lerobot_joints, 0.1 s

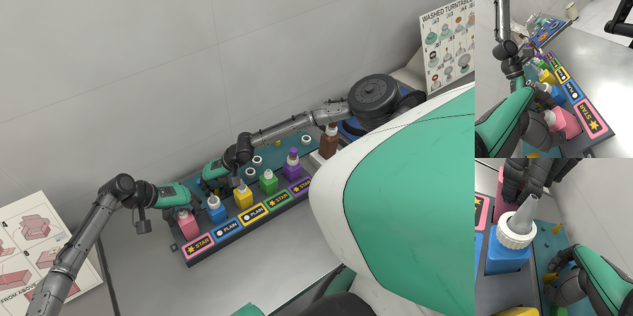R joints 90 12 -120 67 97 -23 3, 569 45 31, 0 0 -100, 62 79 0, 27, tips 15 26 124, 24 67 125, 7 67 125, -10 40 66, -21 39 59. L joints 79 55 -88 90 115 -61 -66, 482 174 113, -1 0 -100, 0 100 0, 39, tips 15 -18 124, 24 -72 126, 6 -72 125, -10 -43 56, -22 -42 51. Torso joints 285. Base. Camera 45 194 776, 61 -27 -74, -50 -86 -10
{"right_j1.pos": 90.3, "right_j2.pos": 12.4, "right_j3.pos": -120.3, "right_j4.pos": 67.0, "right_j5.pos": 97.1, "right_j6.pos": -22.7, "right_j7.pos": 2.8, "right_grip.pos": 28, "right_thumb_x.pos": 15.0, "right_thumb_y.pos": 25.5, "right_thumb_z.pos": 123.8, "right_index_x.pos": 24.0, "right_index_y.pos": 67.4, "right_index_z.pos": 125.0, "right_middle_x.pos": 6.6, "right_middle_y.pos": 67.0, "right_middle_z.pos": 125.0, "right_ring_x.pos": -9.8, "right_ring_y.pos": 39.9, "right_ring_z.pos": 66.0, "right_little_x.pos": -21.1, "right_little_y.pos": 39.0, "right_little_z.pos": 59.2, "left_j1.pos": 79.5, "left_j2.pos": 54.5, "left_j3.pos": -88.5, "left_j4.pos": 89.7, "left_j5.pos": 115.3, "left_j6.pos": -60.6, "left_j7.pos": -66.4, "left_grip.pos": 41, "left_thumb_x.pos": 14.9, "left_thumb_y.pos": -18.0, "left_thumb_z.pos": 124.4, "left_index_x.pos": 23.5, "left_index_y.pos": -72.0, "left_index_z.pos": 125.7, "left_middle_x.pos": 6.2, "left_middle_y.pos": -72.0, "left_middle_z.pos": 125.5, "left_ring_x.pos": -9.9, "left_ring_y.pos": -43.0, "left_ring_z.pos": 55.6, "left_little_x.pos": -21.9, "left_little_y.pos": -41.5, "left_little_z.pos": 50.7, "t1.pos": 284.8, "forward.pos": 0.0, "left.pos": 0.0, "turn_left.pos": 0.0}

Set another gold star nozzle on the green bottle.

{"right_j1.pos": 88.5, "right_j2.pos": 12.5, "right_j3.pos": -118.6, "right_j4.pos": 66.0, "right_j5.pos": 95.1, "right_j6.pos": -23.1, "right_j7.pos": 2.8, "right_grip.pos": 8, "right_thumb_x.pos": 14.6, "right_thumb_y.pos": 34.7, "right_thumb_z.pos": 123.8, "right_index_x.pos": 23.9, "right_index_y.pos": 58.1, "right_index_z.pos": 124.9, "right_middle_x.pos": 6.6, "right_middle_y.pos": 57.0, "right_middle_z.pos": 125.0, "right_ring_x.pos": -9.9, "right_ring_y.pos": 40.0, "right_ring_z.pos": 65.5, "right_little_x.pos": -21.0, "right_little_y.pos": 39.6, "right_little_z.pos": 58.5, "left_j1.pos": 77.9, "left_j2.pos": 53.8, "left_j3.pos": -88.8, "left_j4.pos": 88.4, "left_j5.pos": 115.1, "left_j6.pos": -59.4, "left_j7.pos": -67.8, "left_grip.pos": 25, "left_thumb_x.pos": 16.1, "left_thumb_y.pos": -35.9, "left_thumb_z.pos": 121.3, "left_index_x.pos": 22.7, "left_index_y.pos": -63.2, "left_index_z.pos": 124.0, "left_middle_x.pos": 5.6, "left_middle_y.pos": -63.3, "left_middle_z.pos": 123.1, "left_ring_x.pos": -10.1, "left_ring_y.pos": -43.3, "left_ring_z.pos": 55.5, "left_little_x.pos": -21.5, "left_little_y.pos": -41.5, "left_little_z.pos": 50.6, "t1.pos": 284.5, "forward.pos": -0.1, "left.pos": 0.0, "turn_left.pos": 0.0}
